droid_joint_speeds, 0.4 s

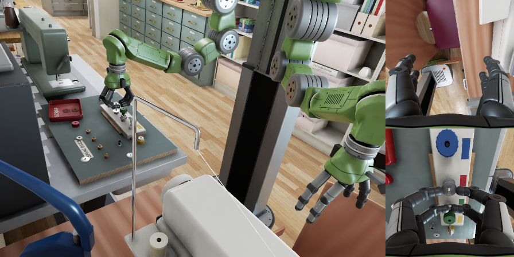R joints 11 -17 63 66 121 146 -69, 465 -274 79, 0 0 -100, -100 2 0, 21, tips 18 -19 131, 18 18 132, -18 9 128, -18 -9 128. L joints 53 -17 91 42 112 157 -136, 333 526 181, 0 0 -100, 96 -28 0, 126, tips 18 74 147, 18 -74 147, -18 -74 147, -18 74 147. Torso joints 676. Base. Camera 904 659 625, -58 -63 -52, -78 61 12

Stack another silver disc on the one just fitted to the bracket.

[0.00, 0.03, -0.11, 0.04, 0.07, -0.09, 0.08, 0.95, 0.000, -0.003, 0.001, 0.000, 0.005, 0.001, 0.000, 0.003, 0.001, 0.000, -0.003, 0.001, 0.00, 0.00, 0.00, 0.00, 0.00, 0.00, 0.00, 0.00, 0.000, 0.000, 0.000, 0.000, 0.000, 0.000, 0.000, 0.000, 0.000, 0.000, 0.000, 0.000, 0.000, 0.000, 0.000, 0.000]
